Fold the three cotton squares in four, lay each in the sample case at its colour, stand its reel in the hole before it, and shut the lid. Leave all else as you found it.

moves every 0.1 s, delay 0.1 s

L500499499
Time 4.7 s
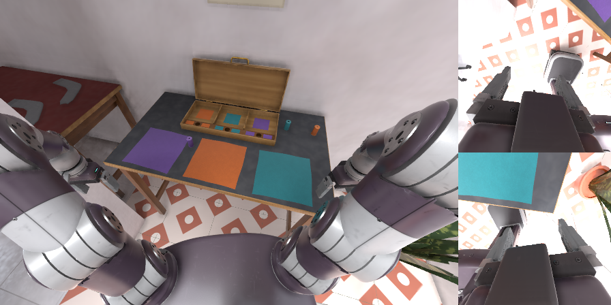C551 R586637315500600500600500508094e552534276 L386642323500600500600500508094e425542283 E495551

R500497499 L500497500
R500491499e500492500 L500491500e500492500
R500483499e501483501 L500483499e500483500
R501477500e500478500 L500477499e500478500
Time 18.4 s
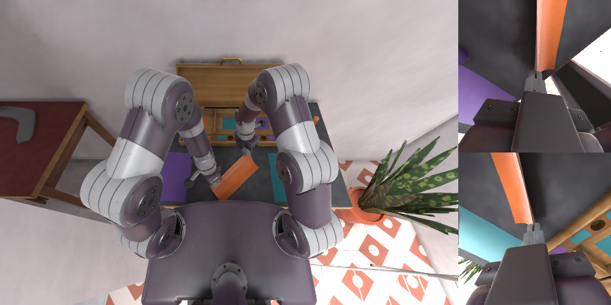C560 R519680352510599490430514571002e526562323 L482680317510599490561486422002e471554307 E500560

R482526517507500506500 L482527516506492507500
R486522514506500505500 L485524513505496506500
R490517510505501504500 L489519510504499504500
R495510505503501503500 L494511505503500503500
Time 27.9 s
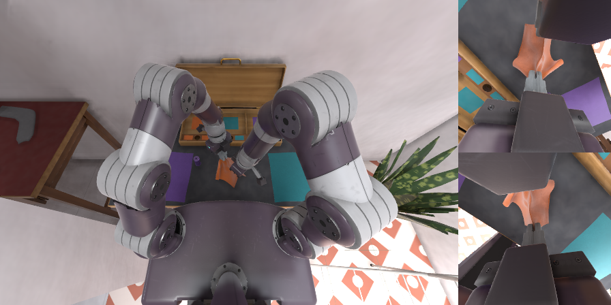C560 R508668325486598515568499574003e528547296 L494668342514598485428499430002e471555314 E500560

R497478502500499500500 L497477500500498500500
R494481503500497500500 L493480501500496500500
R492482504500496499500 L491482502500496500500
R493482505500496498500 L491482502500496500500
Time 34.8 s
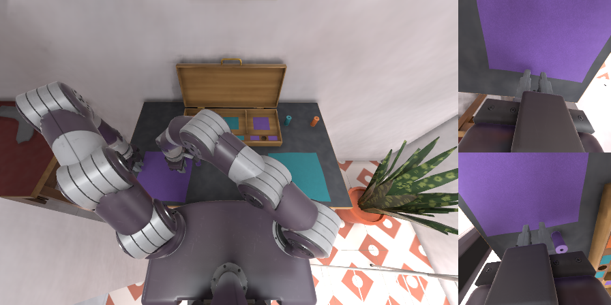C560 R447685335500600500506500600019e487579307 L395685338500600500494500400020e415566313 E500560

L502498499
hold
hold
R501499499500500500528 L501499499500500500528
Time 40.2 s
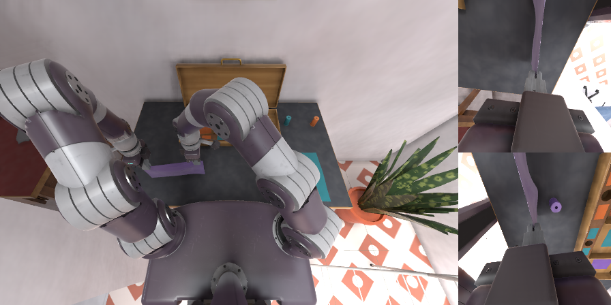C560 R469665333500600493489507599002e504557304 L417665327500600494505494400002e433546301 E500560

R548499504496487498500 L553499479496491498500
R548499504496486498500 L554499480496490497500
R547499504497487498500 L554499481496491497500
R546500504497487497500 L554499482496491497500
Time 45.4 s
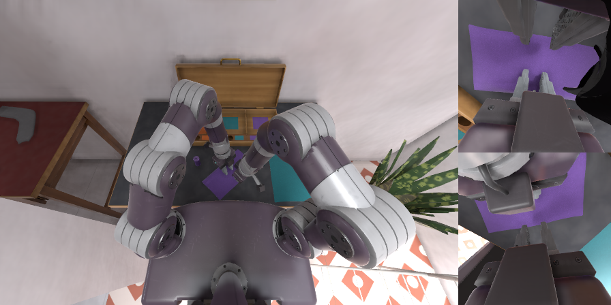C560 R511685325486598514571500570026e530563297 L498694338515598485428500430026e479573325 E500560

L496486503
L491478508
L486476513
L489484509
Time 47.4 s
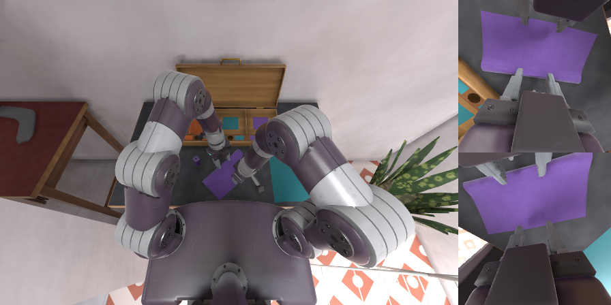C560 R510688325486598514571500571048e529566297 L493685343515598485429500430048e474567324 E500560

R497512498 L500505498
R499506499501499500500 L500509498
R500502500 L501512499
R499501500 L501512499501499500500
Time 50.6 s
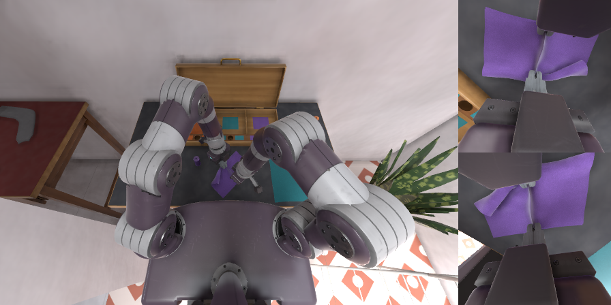C560 R509691325484598513569501572003e529569297 L493691343515598485430500429002e475571326 E500560

hold
hold
hold
hold
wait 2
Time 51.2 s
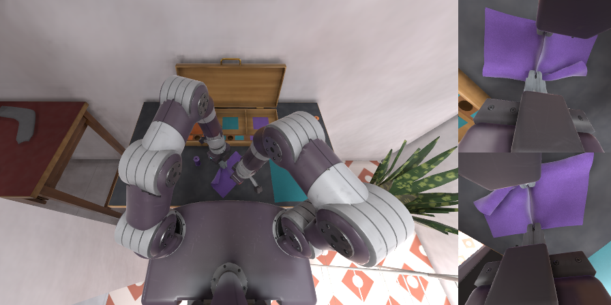C560 R509691325484598513569501572003e529569297 L493691342515598485430500429002e475571325 E500560

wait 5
R500490499 L500490500
R500478499 L500478499
R499467500501500499500 L500467498500500501500
R499459500 L501459498
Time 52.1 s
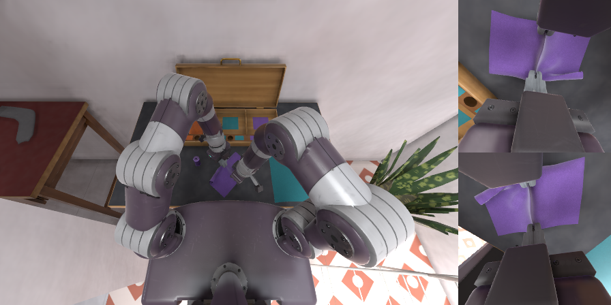C560 R509686325484598513569501572003e529565296 L493686342515598485430500429002e474567323 E500560

R499457500501500499500 L501457499499500501500
R498461500 L500460499
R498468501500500499500 L500467499
R499476500 L501475499
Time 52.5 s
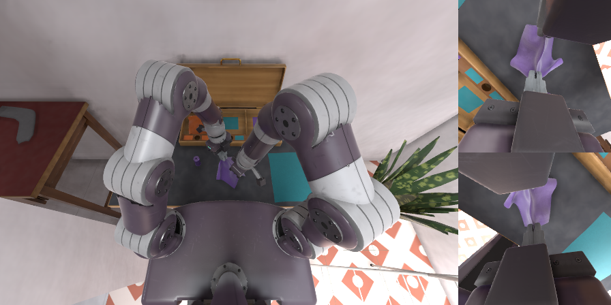C560 R508668325485598515569499572003e529547295 L493668342514598485430499429002e471555315 E500560

R500486499500500499500 L501485499
R500495499 L500493499
hold
hold
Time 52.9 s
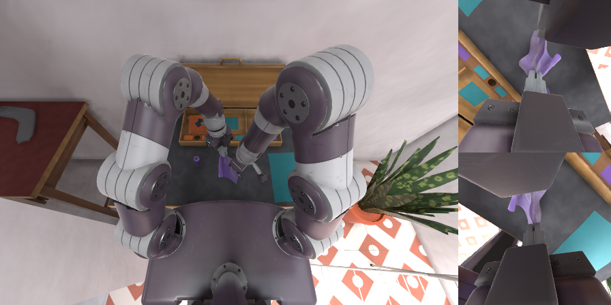C560 R508661325487598515569498572003e528540296 L494661342514598485430499429002e470551311 E500560

hold
hold
hold
hold
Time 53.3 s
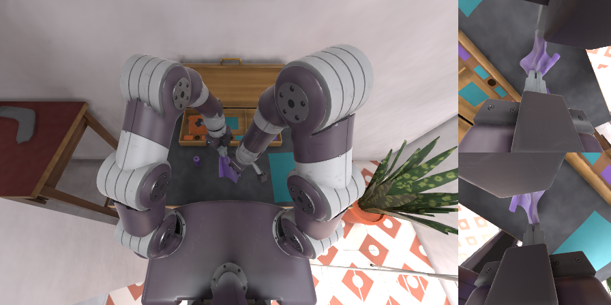C560 R508661325487598515569498572003e528540296 L494661342514598484430499429002e470551311 E500560

hold
hold
hold
hold
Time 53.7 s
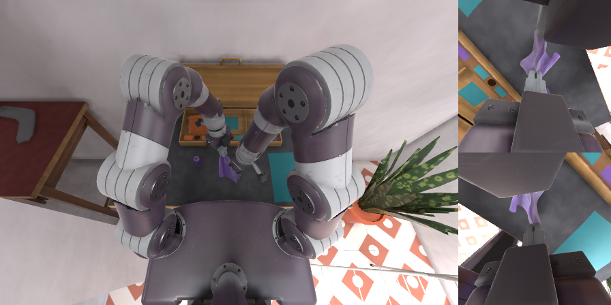C560 R508661325487598515569498572003e528540296 L494661342514598484430499429002e470551311 E500560

hold
hold
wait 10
R502499500 L502500500
R510500505500496500500 L508500503500496500500
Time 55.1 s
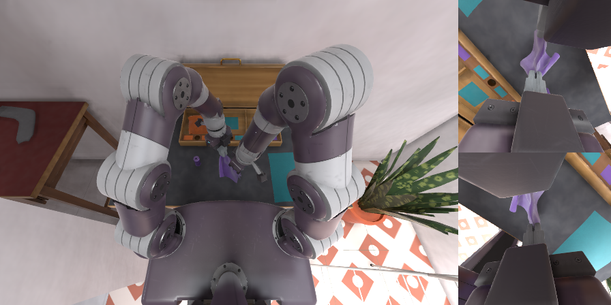C560 R508661325487598515569498572003e528540296 L494661342514598484430499429002e470551311 E500560

R521500512501491499500 L515500506501491499500
R531500518502487499500 L523501509502487499500
R538501522502484499500e526507506 L528501511502483498500e506503502
R541502523502483498500e526509509 L531501511502482498500e513504503
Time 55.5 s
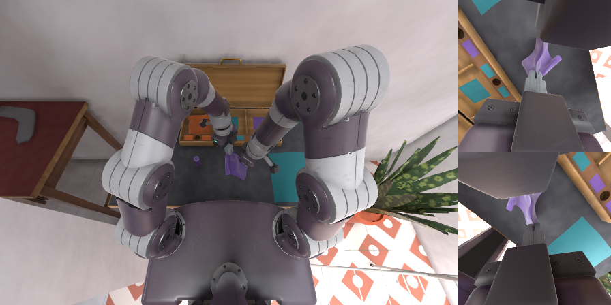C560 R518661332484598514557497582003e534540298 L502662346517598488441501419002e473552312 E500560

R541502524502483498500 L532501512503482499500
R540502525502483498500 L532501512503482499500
R539502525502483498500 L531501512503482498500
R537502528503483498500 L531501515504482498500
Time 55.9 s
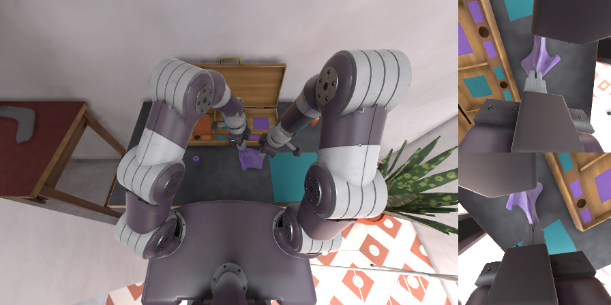C560 R536662343482598512533494594003e545544303 L516662351521598497466504406002e479554312 E500560

R534504531504484498500 L530503518505483499500
R529506533505486498500 L526505522506486499500
R523507536506489498500 L521507527507489498500
R516509538507492499500 L515509531507491499500
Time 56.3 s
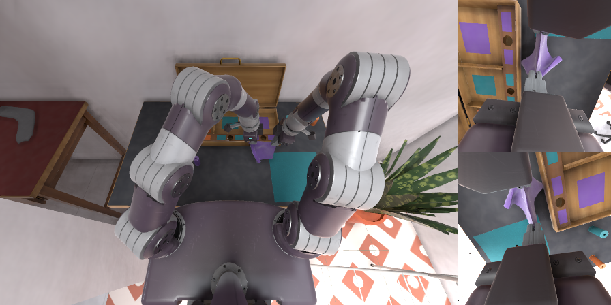C560 R550664358480597514510488599003e554549311 L528664360521597509489512401002e486559314 E500560

R511511540508494499500 L511511535508493499500
R507512542509495499500 L507513538509495499500
R504513542509497499500 L503514539509497499500
R501515541509499499500 L501515540509499499500
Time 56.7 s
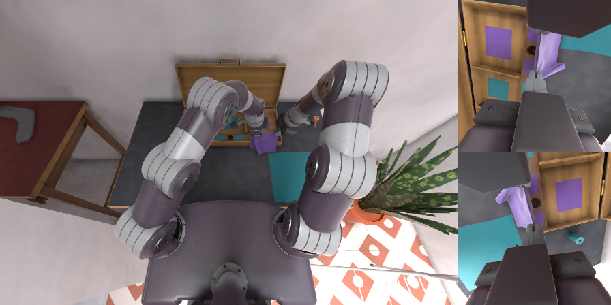C560 R555670376479595522501477597003e558558320 L533670376521595522499523403002e490568319 E500560

R499515541509500500500 L499515541509500500500
R499515538509501500500 L498515539508500500500
R499515536508501500500 L498515536508500500500
R499514534506500500500 L498515534507500500500
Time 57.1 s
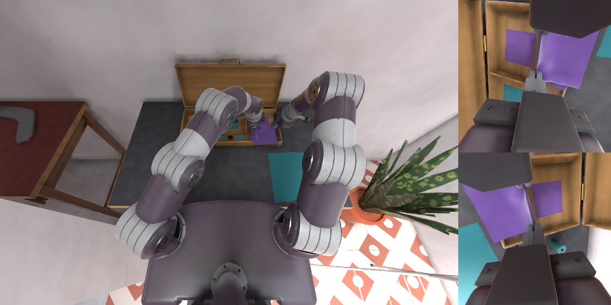C560 R556677393479592533501466594003e559570328 L533677393521592532499533406002e491581326 E500560

R499513533506500500500 L499515532506500500500
R498514531505500500500 L498515531505500500500
R498514531505500500500 L498514531505500499500
R498512527505501500500 L499512528504500499500
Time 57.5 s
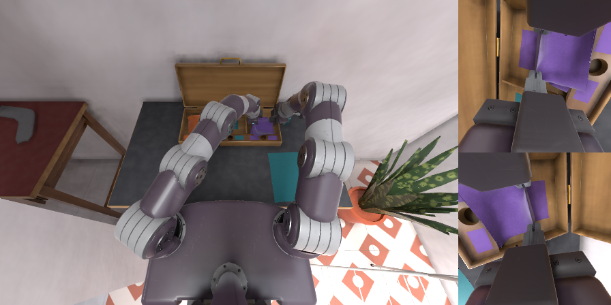C560 R556684407479590539500460592003e559582335 L534684408521590539499540408002e491596332 E500560

R498509521 L498510522504500500500
R499504512 L497506512
R498500503502500500500 L498501503
hold
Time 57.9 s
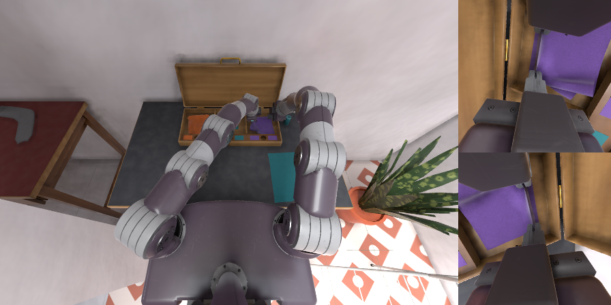C560 R556688415479588542501457590003e559592338 L534688416521588542499543410002e490612334 E500560

hold
hold
hold
R499499500 L498499498
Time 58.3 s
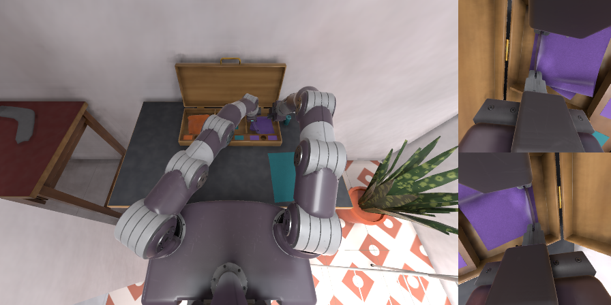C560 R556688415479588543501456590003e559591338 L534688416521588543499544410002e490613334 E500560

L497499498
hold
hold
hold
R499497499500500500517 L499497498500500500518
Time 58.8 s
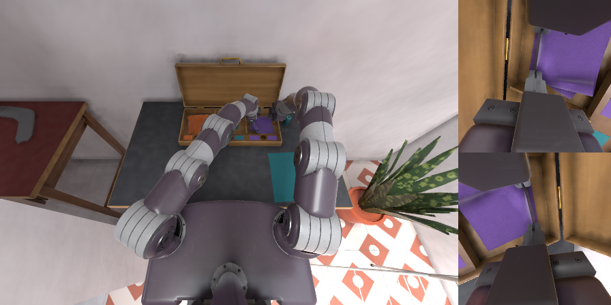C560 R555688416479588543501456590003e559592338 L533688416521588543499544410002e490612334 E500560

R499495499 L499494498
R499487498 L498487498
R499479498 L498479498
R500472497 L499472496
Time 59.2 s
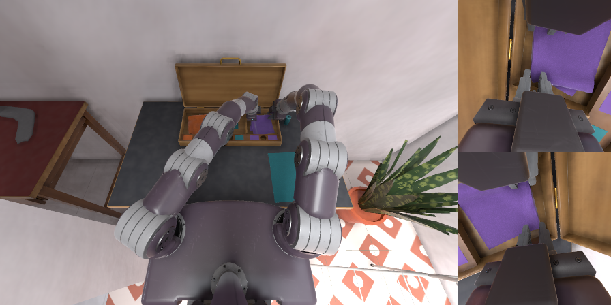C560 R555684415479588543501456590020e559590338 L533684415521588542499544410020e490609334 E500560

R503470493499500499500 L500469493499500500500
R512475482496501498500 L501475482496499502500
R521482470493501497500 L502483469493499503500
R530490459491502496500 L504490459491499504500
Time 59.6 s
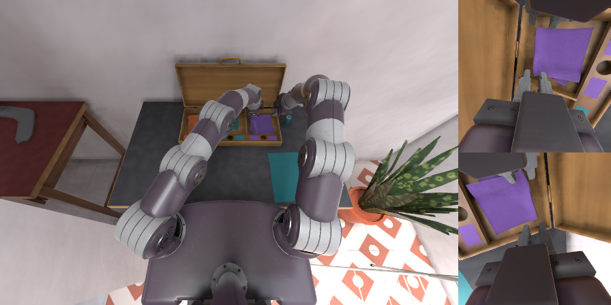C560 R560673410481590540501460591020e560579334 L534673410519590540499540409020e491596332 E500560

R535495451489502496500 L505494451489498505500
R536499448488501495500 L506498448488498505500
R536501448488501495500 L507500448488499505500
R535503447489501495500 L508503447489499505500
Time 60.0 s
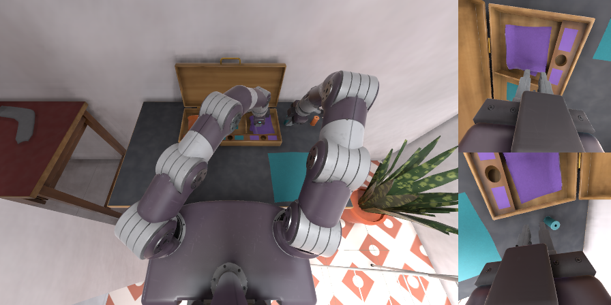C560 R574671390488596526501474596020e565569327 L537671390512596526499526403020e494583326 E500560

R533505446489501495500 L510505446490499504500
R531508446490500496500 L512508446491499504500
R530511446491500496500 L514510445491499504500
R529513446492500496500 L517513445492499503500
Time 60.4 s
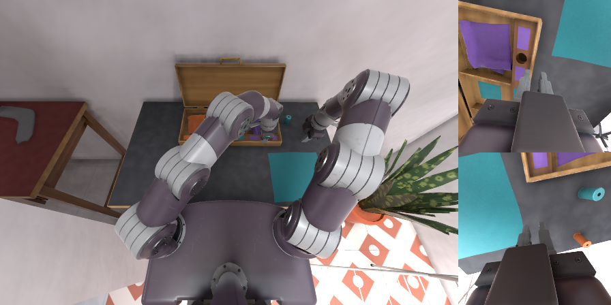C560 R589674367494599512500488599020e572564320 L542674367506599513500513401020e499577318 E500560

R527515446493500496500 L518515445493499503500
R524516448494500497500 L518516447494500503500
R522515451494499497500 L517516451495500502500
R517512462 L513513462495499501500
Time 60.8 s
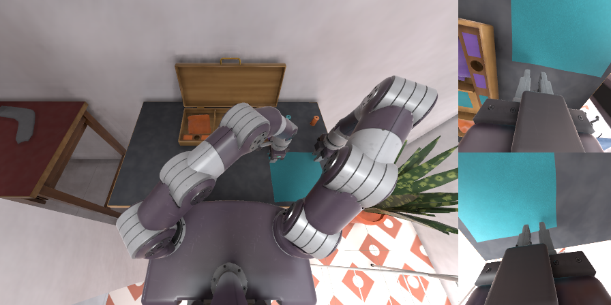C560 R601681344498600504500496600020e580564314 L550681344501600504500504400020e507577310 E500560

R511508475497500498500 L508508475496499501500
R504504487 L504503487
hold
hold
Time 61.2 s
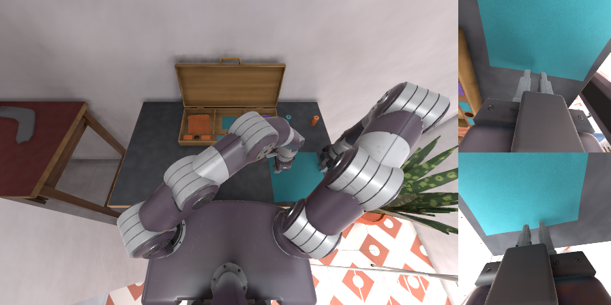C560 R605684335500600500499500600020e584565311 L553684335500600500501500400020e511580306 E500560

hold
hold
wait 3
L500499500
hold
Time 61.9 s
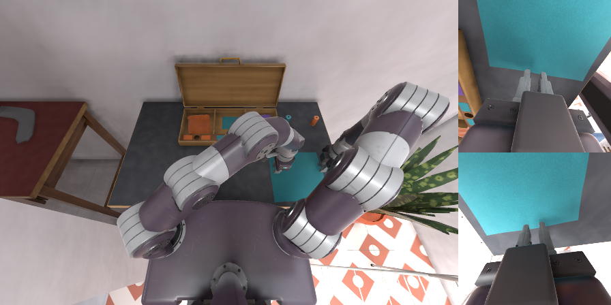C560 R605684335500600500499500600020e585565311 L553684335500600499501499400020e511580306 E500560

L499499499
hold
R499500498500500500528 L499500498500500500528
R500507495 L501507496500501500500
R501514491500501500500 L502515493
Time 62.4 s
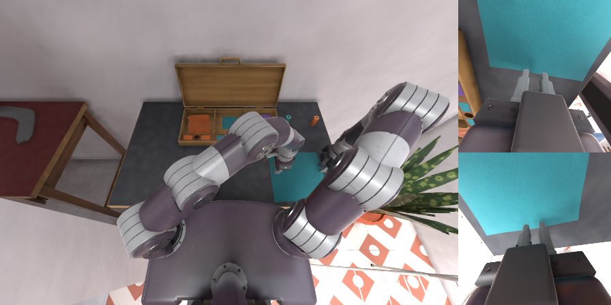C560 R605685335500600500499500600028e585565311 L553684335500600499501499400041e511580306 E500560

R501517489500502500500 L503518492
R500516490 L503516493
R499511494 L501511495500501500500
R499504498 L499504498
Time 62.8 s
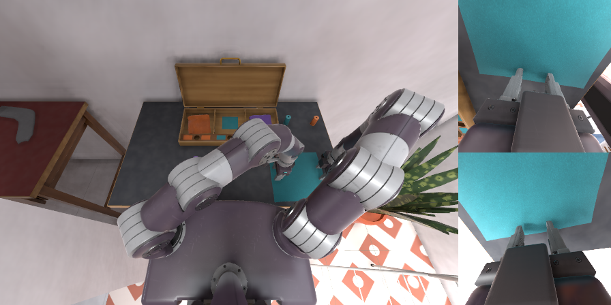C560 R605692331499600500501500600048e588570311 L555692332499600499500499400048e514585305 E500560

R499502499 L499503499
R499502499 L499503499
R499502499 L499503499
R499502499 L499503499
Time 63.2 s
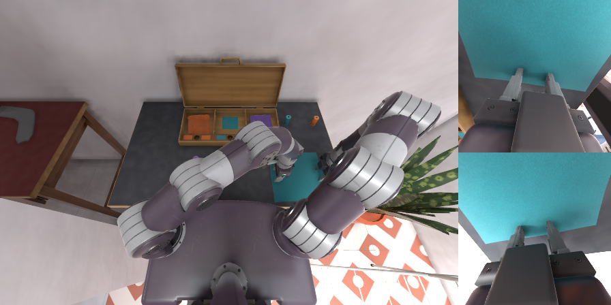C560 R606694331500600500501500600048e589571312 L555694332499600499499499400048e515587305 E500560

R499502499
R499503499 L499503499500500500500
hold
hold
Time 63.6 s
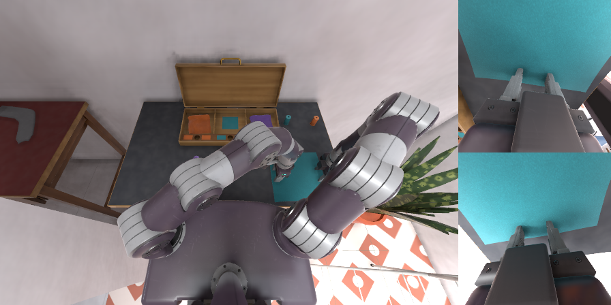C560 R606695331500600500501500600048e589572313 L556694332500600500500500400048e515587306 E500560

hold
R499503499500500500490 L499503499500500500490
R499504499500500500490 L499504499500500500490
R499504499500500500490 L499504499499500500490
R499504499500500500490 L499504499499500500490
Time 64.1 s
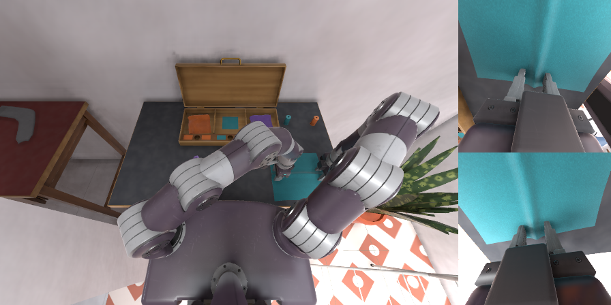C560 R606695331500600500501500600039e590572313 L556694332500600500500500400039e515587306 E500560

R500504500500500500490 L499504499500500501490
R500504500500500500490 L499504499500500501490
R499504499500500500490 L498504499499500500490
R499504499500500499490 L498504499499500500490
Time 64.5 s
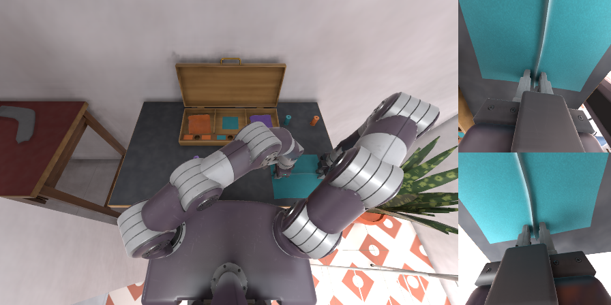C560 R606694331500600500501500600021e590572313 L556694332500600500500500400020e515587306 E500560

R499504500500500499490 L498504499500500500494
R499504500500500500493 L498503499500500500495
R499503500500501500494
R499500500 L498500499499500501495
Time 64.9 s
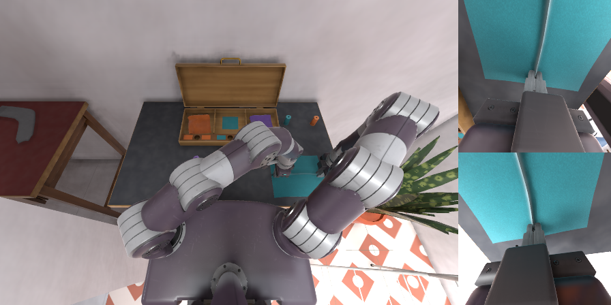C560 R606694331500600500501500600004e589572313 L556694332501600500500500400003e515587306 E500560

R499494499500500500500 L498494499
R499488499 L499488500500500500500
R499490499 L499490499
L498495498
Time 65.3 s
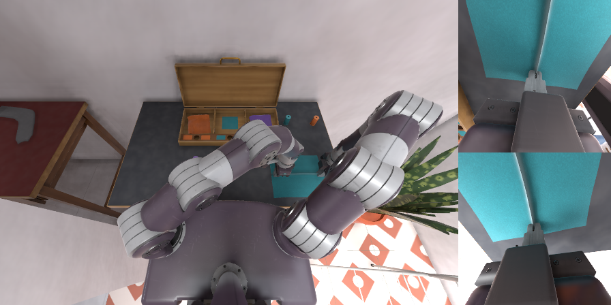C560 R605692331500600499502501600002e588570311 L555692331500600500500500400002e514585305 E500560

hold
hold
hold
hold
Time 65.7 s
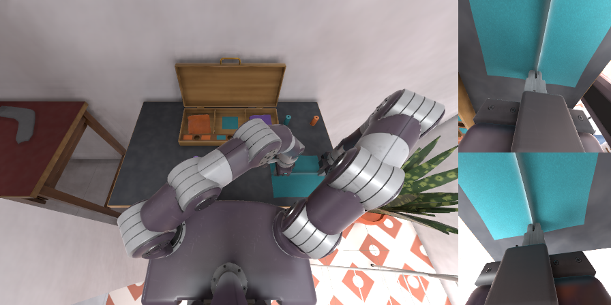C560 R606692331500600499502501600002e588569311 L555691331500600500500500400002e514584305 E500560

R499486499 L499488499
R499473499 L499474499
R498460499 L499460499
R497451499 L498452499500501501500
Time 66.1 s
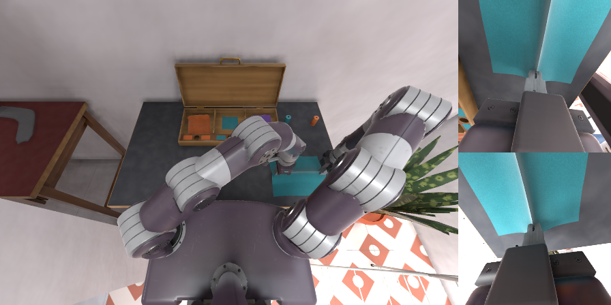C560 R605686331500600500502500600002e586565309 L555685331500600500500500400002e512580304 E500560

R488451496499501500500 L490452501499503501500
R477458492498503500500 L478458502497506501500
R463475488496505501500 L465474503496509500500
R453491485495507501500 L455491503496511501500
